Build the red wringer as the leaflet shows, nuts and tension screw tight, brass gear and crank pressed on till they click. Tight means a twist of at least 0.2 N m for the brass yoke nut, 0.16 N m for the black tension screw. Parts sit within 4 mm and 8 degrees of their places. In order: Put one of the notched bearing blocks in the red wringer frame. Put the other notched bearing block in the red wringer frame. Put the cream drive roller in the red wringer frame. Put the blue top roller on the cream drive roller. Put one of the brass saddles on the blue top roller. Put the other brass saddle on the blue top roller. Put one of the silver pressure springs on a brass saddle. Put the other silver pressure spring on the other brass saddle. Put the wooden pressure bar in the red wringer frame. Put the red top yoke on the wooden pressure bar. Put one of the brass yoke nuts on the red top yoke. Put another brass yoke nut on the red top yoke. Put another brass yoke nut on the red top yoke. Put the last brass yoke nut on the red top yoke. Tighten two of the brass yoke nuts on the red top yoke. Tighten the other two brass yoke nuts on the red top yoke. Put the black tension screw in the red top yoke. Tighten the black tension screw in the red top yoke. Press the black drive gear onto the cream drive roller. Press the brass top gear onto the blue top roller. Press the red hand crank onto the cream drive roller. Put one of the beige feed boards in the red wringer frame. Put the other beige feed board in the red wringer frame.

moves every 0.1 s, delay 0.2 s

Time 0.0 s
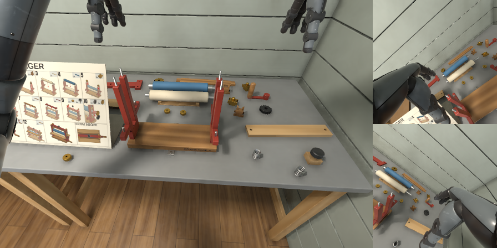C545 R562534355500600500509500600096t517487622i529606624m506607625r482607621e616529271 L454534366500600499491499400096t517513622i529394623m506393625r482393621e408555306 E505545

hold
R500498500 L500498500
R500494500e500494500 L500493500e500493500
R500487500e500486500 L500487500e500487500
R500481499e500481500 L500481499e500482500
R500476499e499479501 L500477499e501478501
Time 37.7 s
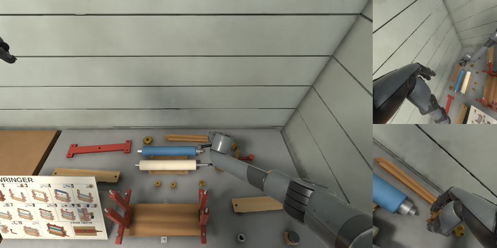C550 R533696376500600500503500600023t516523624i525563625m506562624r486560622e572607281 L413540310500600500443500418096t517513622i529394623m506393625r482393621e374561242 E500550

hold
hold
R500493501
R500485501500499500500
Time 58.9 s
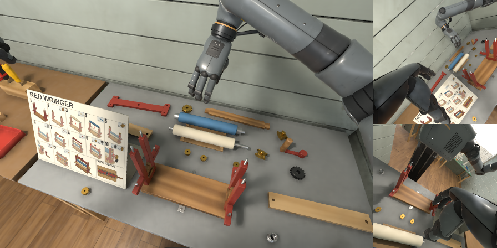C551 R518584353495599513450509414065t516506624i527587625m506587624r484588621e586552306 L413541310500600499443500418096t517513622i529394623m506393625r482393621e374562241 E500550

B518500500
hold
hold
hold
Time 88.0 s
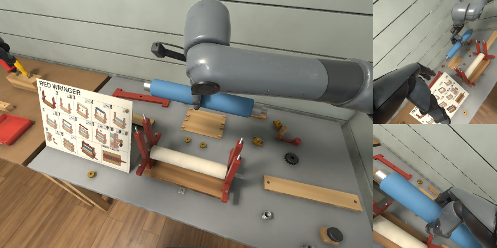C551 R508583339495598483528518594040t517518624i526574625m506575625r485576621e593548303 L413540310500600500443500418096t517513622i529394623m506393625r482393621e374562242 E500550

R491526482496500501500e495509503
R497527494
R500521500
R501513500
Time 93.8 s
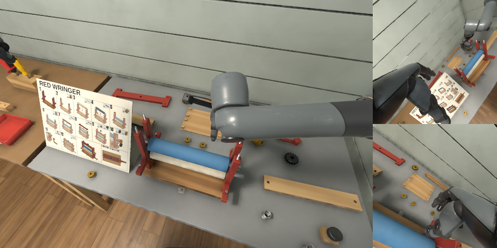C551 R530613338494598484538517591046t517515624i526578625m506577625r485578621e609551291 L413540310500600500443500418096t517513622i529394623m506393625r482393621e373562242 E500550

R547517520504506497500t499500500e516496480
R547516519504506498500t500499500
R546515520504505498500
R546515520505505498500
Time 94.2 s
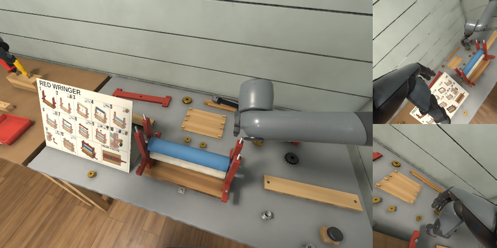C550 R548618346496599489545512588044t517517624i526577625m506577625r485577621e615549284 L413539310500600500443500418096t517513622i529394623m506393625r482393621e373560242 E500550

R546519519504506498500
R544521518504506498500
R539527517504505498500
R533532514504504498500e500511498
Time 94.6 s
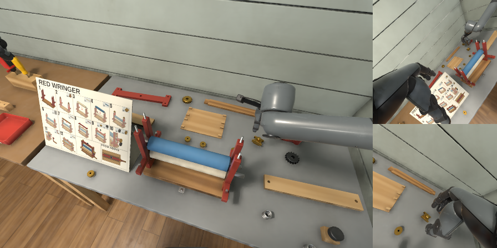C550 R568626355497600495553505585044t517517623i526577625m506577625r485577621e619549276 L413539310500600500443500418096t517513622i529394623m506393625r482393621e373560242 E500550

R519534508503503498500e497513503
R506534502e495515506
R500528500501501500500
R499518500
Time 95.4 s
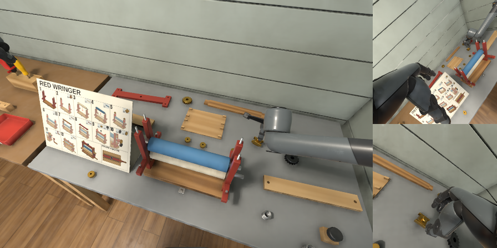C551 R580648361500600500558500581044t517517623i526577625m506577625r485577621e618560277 L413540310500600500443500418096t517513622i529394623m506393625r482393621e374562242 E500550

R499506501
R498512503500501500500
R496518505
R495521506500501500500
R497520505
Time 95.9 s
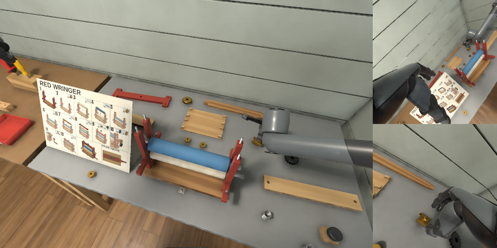C551 R579651362500600500559500581044t517517623i526577625m506577625r485577621e616564279 L413540310500600500443500418096t517513622i529394623m506393625r482393621e374562242 E500550

R498517504
R499516501
R499515500
R500514500
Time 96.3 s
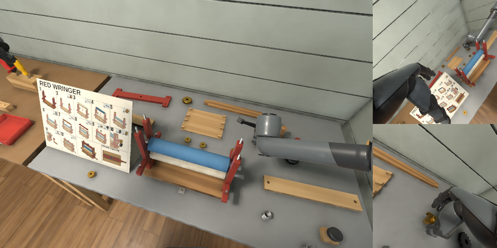C551 R578659364500600500559500581044t517517623i526577625m506577625r485577621e614568281 L413540310500600500443500418096t517513622i529394623m506393625r482393621e374562242 E500550

R500512500
hold
R500502500
hold
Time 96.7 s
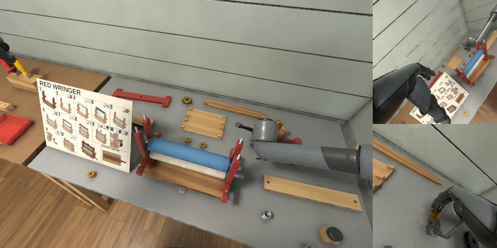C551 R578665364500600500559500581044t517517623i526577625m506577625r485577621e612572281 L413540310500600500443500418096t517513622i529394623m506393625r482393621e374562242 E500550

Rt500505500i499494500m500494500r501494500
Rt500511500i499488500m500488500r501489500
Rt500511500i499487500m500488500r501488500
Rt500510500i499494499m500494499r501494500
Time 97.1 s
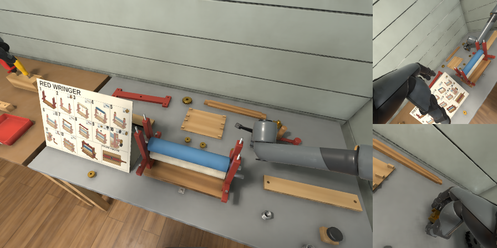C551 R578666364500600500559500581039t517519623i526574625m506574625r485575621e612572281 L413540310500600500443500418096t517513622i529394623m506393625r482393621e374562242 E500550

Rt500498500m500499499r501494500
Rt500507498i500495498m500498499r500498499
Rt501516495i499489497m500495498r500497499
Rt502523493i499487497m500493498r500497499
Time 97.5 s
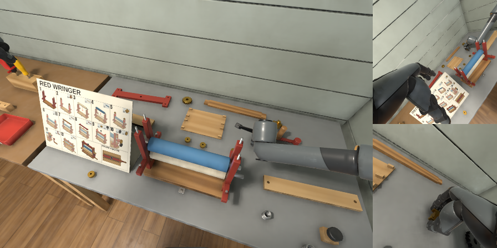C551 R578666364500600500559500581026t517524624i525567625m506567624r486565622e612572281 L413540310500600500443500418096t517513622i529394623m506393625r482393621e374562242 E500550

Rm500494498
Rt502522493i499486496m500493498
R500496500e501495501
R500492500e502493501
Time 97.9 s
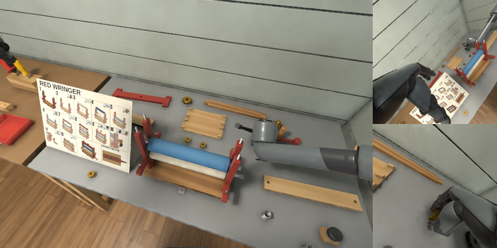C551 R578666364500600500559500581023t517526623i525565625m506565624r486565621e612572281 L413540310500600500443500418096t517513622i529394623m506393625r482393621e374562242 E500550

R500488500e503492500
R500485500
R500482500
R500481500
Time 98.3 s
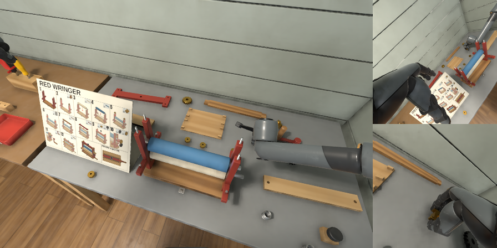C551 R577663364500600500559500581023t517526623i525565625m506565624r486565621e612570281 L413540310500600500443500418096t517513622i529394623m506393625r482393621e374562242 E500550

R500482500
R500486500
R500490500
hold
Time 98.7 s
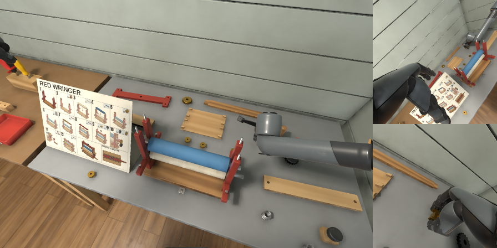C551 R577656364500600500559500581023t517526623i525565625m506565624r486565621e614566280 L413540310500600500443500418096t517513622i529394623m506393625r482393621e374562242 E500550

hold
hold
R500492500
R500483500500499500500
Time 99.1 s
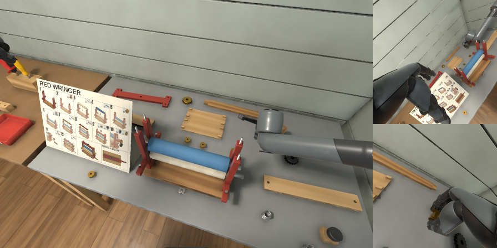C551 R577653364500600500559500581023t517526623i525565625m506565624r486565621e615565280 L413540310500600500443500418096t517513622i529394623m506393625r482393621e374562242 E500550

R500473500500498500500
R500466499500497499500e507479495
R500458500500496500500e508474493
R500452500500495500500e509474489
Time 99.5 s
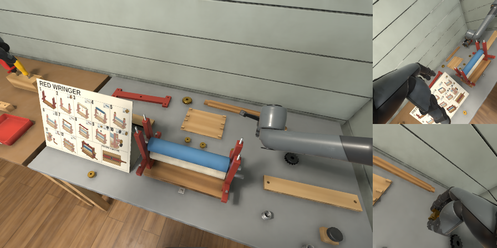C551 R578645364500600500557500582023t517526623i525565625m506565624r486565621e617559278 L413540310500600500443500418096t517513622i529394623m506393625r482393621e373562242 E500550

R500448500500494500500e508473489 Le500499500
R500447500499494500500e506472489
R499448500499495500500
R498447500500494500500
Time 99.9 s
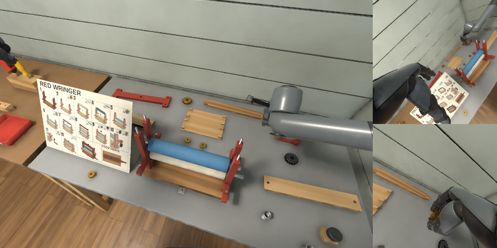C551 R577624364500600501551499586022t517526623i525565625m506565624r486565621e621547273 L413541310500600500443500418096t517513622i529394623m506393625r482393621e373562242 E500550

R493448502500492500500
R487450504499490500500
R478455506499488500500
R469461508499485500500
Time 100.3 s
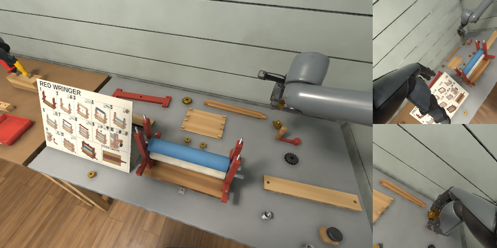C551 R576604364500600501543499590022t517526623i525565625m506565624r486565621e622540270 L413541310500600500443500418096t517513622i529394623m506393625r482393621e373562242 E500550

R461471510500484500500e490494518
R457480512500483500500e488497522
R454488512500482500500e485502526
R452493512500482500500e483504527
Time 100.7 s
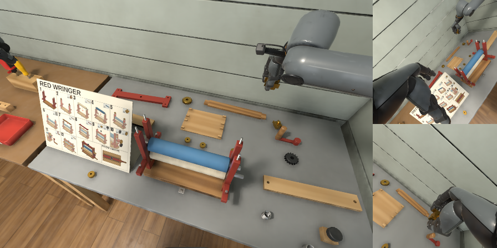C551 R561586368500600500519500598022t517526623i525565625m506565624r486565621e618536277 L413540310500600500443500418096t517513622i529394623m506393625r482393621e373562242 E500550

R451497512500482500500
R452499510500483500500
R453499507500483501500
R453499503500482501500
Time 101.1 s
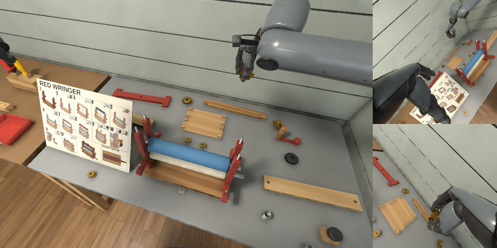C551 R542583372500600499494501600022t517526623i525565625m506565624r486565621e612537286 L413540310500600500443500418096t517513622i529394623m506393625r482393621e373561242 E500550

R455499498500482500500
R456499494500483500500e483500515
R457499489500483501500e484500513
R458499485500482501500e484501512
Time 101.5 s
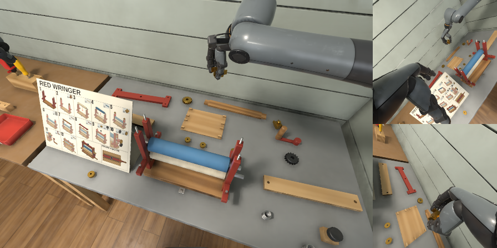C551 R521583374500600499468501595022t517526623i525565625m506565624r486565621e602540296 L413540310500600500443500418096t517513622i529394623m506393625r482393621e374561242 E500550

R459500480500482500500e486501510
R461499476500482500500e486500509
R462499472500483501500
R462499468500483501500
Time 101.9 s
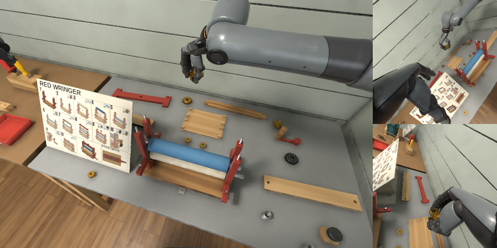C551 R500584366501600498440502580022t517526623i525565625m506565624r486565621e593540303 L413540310500600500443500418096t517513622i529394623m506393625r482393621e374562242 E500550

R463499466500482500500
R464500465500482500500
R464502465500482501500
R464504466499483501500
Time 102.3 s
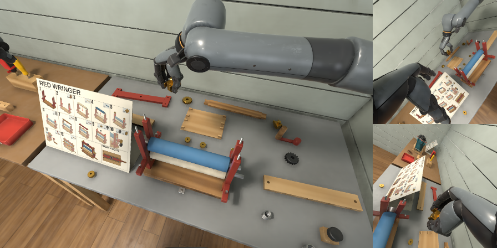C551 R484583352501600499421501561022t517526623i525565625m506565624r486565621e587541306 L413540310500600500443500418096t517513622i529394623m506393625r482393621e374561242 E500550

R466509468499483500500e479504509
R471515472500484500500e482504507
R482523482500488500500
R492528492500493500500
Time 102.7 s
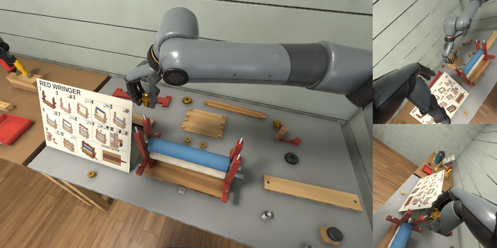C551 R469587337501600498408501538022t517526623i525565625m506565624r486565621e578543310 L413540310500600500443500418096t517513622i529394623m506393625r482393621e374562242 E500550

R499524498500497501500
R501517499500498501500
R501509499
hold
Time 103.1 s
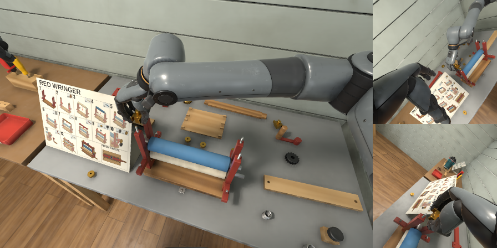C551 R465596334501600498404501529022t517526623i525565625m506565624r486565621e577547311 L413540310500600500443500418096t517513622i529394623m506393625r482393621e374561242 E500550

Ri499487496m500492497r500496499
hold
hold
R499503501500499500500
